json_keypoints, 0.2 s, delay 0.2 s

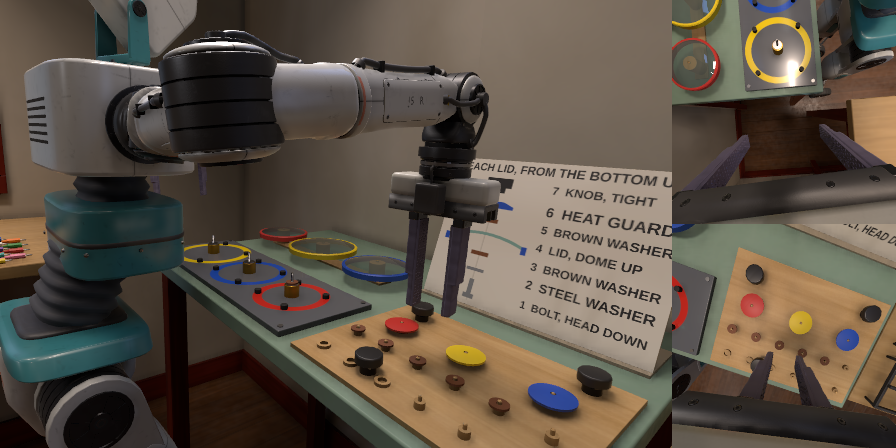R 273 -550 104, -1 1 -100, 13 -99 -1, 40. L 329 377 135, 0 -17 -99, -100 0 0, 128. Base. Camera -190 -850 308, 67 71 -19, 73 -68 4
{"right": {"points": [274.1, -551.2, 224.4, 269.4, -520.2, 104.7, 277.4, -579.5, 104.0]}, "left": {"points": [329.4, 397.7, 253.5, 255.1, 376.9, 135.5, 403.1, 377.3, 135.1]}, "base": [0.0, 0.0, 0.000]}

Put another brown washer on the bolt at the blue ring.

{"right": {"points": [268.6, -645.1, 217.9, 265.5, -614.7, 98.0, 271.1, -674.4, 97.8]}, "left": {"points": [329.6, 397.6, 253.6, 255.3, 376.8, 135.6, 403.3, 377.2, 135.2]}, "base": [-0.1, 0.0, 0.000]}
